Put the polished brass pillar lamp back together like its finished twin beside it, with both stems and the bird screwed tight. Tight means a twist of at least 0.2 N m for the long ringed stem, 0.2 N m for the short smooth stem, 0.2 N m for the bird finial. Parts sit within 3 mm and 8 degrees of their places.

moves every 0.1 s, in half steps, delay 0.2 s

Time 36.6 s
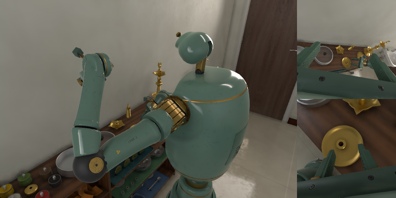C527 R492692540440577479467500594050e598653560 L448575449474547584580462546110e463603354

hold
R501500502
hold
hold
R501500502
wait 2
R496508485
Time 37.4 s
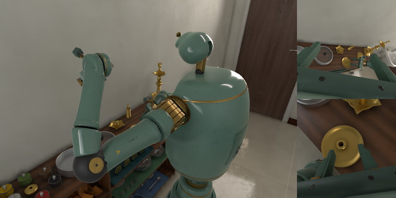C527 R492693541439577479468500595050e597653560 L448575449474547584580462546110e463603354

R491520472498498501500
R482528473
R475532481
R479528489
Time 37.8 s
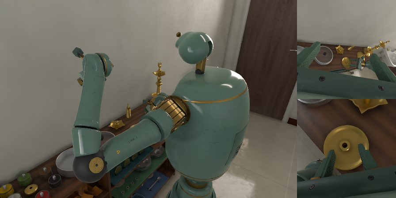C527 R490696537439576478467500594050e596655558 L448575449474547584580462546110e463603354

R485520494500500500460
R492508499500502500460
R497500500500502500460
R500500500500502500490
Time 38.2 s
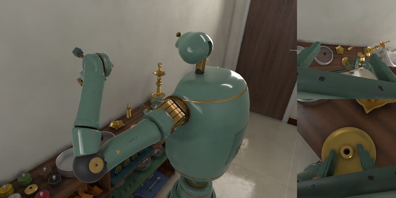C527 R486702534439576478467501594030e592658555 L448575449474547584580462546110e463603354

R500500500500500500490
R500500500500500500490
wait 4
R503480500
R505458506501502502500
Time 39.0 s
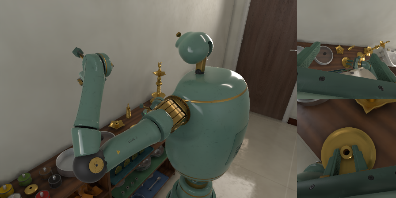C527 R486702535439577479468501595027e591658555 L448575449474547584580462546110e463603354

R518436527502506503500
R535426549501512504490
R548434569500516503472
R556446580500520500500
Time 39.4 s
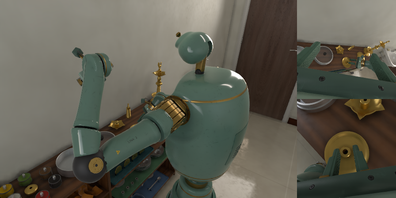C527 R489691539437576482471499596020e594655558 L448575449474547584580462546110e463603354

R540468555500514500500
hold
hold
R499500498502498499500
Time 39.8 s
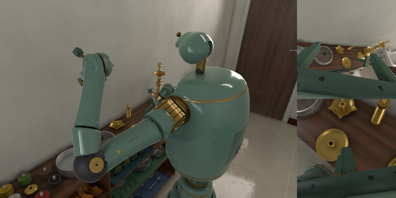C527 R498682552435575489482499598000e605647564 L448575449474547584580462546110e463603355

R495502486504490495500
R490508470506480488540
R483520455507468480540
R479528446508458474540
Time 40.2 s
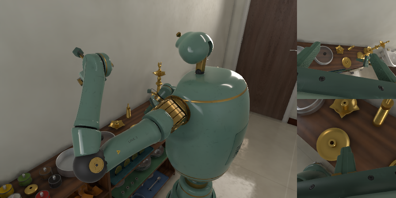C527 R497682550438577487477498597000e604647564 L448575449474547584580462546110e463603354

R482526456506462478511
R491522472502474486500
R499512486500486493500
R499502496500496497500
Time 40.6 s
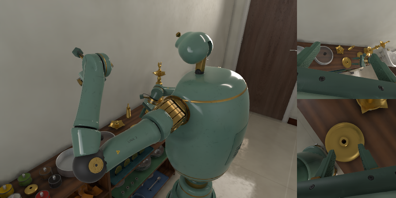C527 R493688540456587477451499587050e589645567 L448575449474547584580462546110e463603354

hold
hold
hold
hold
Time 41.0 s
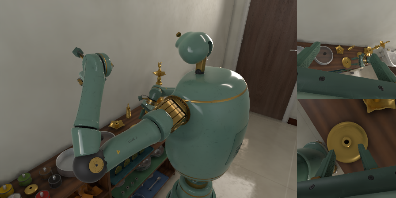C527 R492689539459588475448500585050e586645567 L448575449474547584580462546110e463603354

hold
R502500499
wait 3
R492518493
R484536489
R477546487
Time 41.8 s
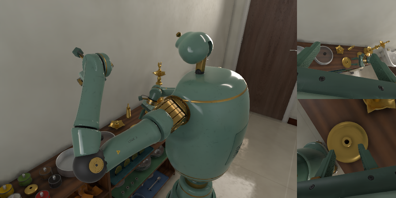C527 R492690539459588475448500585050e586645567 L448575449474547584580462546110e463603354

R477546487
R484538489
R490526493500500500460
R494512495500500500460
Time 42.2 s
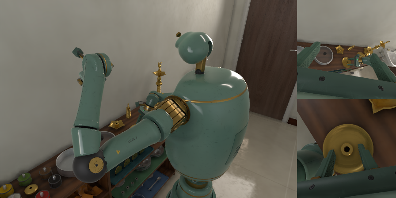C527 R488700536459588475448500585050e582649562 L448575449474547584580462546110e463603354

R499502498500502500460
R502500499500502500490
R502500499500500500490
R502500499500500500490
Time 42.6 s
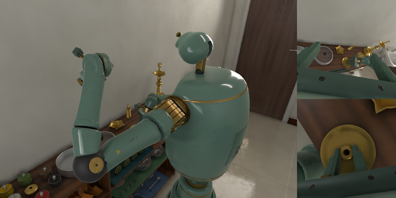C527 R486702535459588475448500586026e580651561 L448575449474547584580462546110e463603354

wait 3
R501480502
R506458508500502500500
R517438529501512502500
R533426550502520503500
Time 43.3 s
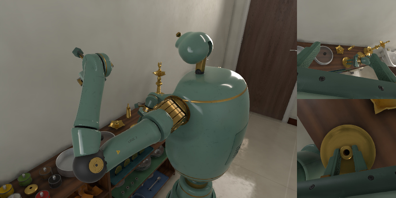C527 R487699535459588475448500586026e581650561 L448575449474547584580462546110e463603354

R545426569502526503500e560470529
R555438582500532503500
R561454589498536501500
R564466594499540498500
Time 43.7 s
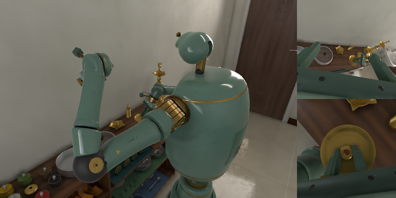C527 R495685547454587484464499593026e589644567 L448575449474547584580462546110e463603355

R561476589499538498500
R555482582499534498500
R542488561499524498500
R528492539500516500500
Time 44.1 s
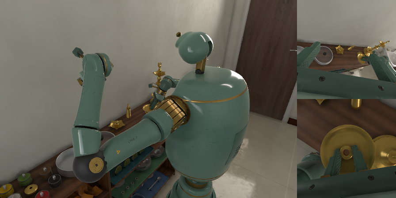C527 R508678567452588496492500600026e605637571 L448575449474547584580462546110e463603355

R515496519
hold
hold
hold
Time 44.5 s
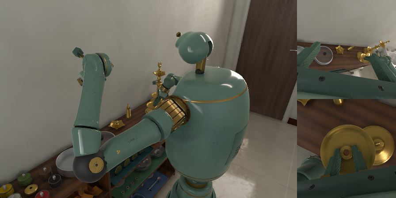C527 R513678575452588500502501600026e612633572 L448575449474547584580462546110e463603354

R500498523500502500500
R501498547
R499500568
R499504581503500500500
R500508573
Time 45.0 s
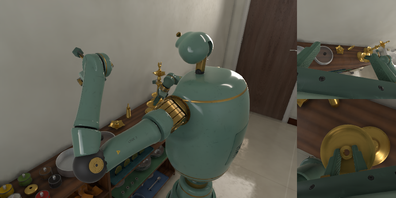C527 R513678580453588501503501600026e612632572 L448575449474547584580462546110e463603354

R500508553
R501504527
hold
hold
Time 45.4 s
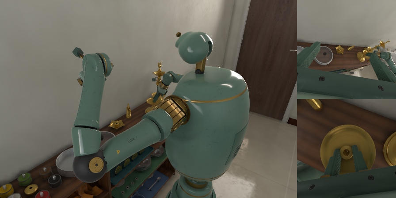C527 R513680595453588501502500600026e608632573 L448575450474547584580462546110e463603354

hold
R503498498
R502502496
R500504497
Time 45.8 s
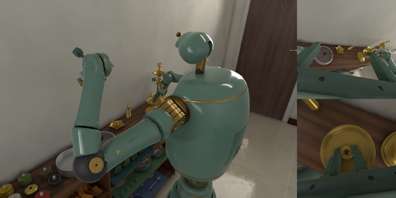C527 R513680596453588502503500600026e608632573 L448575449474547584580462546110e463603354

R502508499
R502510499
R500510500500500500500
R500506500
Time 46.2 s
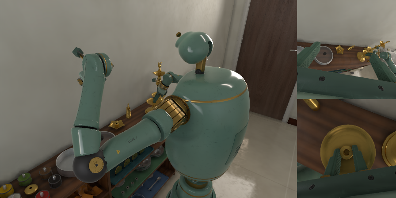C527 R513682596453588502503500600026e609633573 L448575449474547584580462546110e463603354

hold
hold
hold
R502504499
R502514499
